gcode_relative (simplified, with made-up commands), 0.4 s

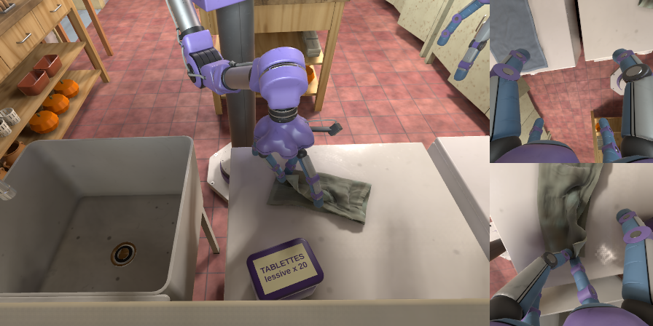R 680 -283 84, 12 0 -99, 7 -100 1, 0, tips 0 -11 182, 116 0 177, 2 7 182, -116 0 177. L 790 221 288, 10 10 -99, 2 -99 -10, 195, tips 0 110 179, 110 0 179, 0 -110 179, -110 0 179. Camera 994 -575 643, -55 32 -77, 54 84 -4

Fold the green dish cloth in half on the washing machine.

T1 G91 G1 X0.0 Y-0.6 Z0.4 A0.5 B0.0 C-1.4 S0.0
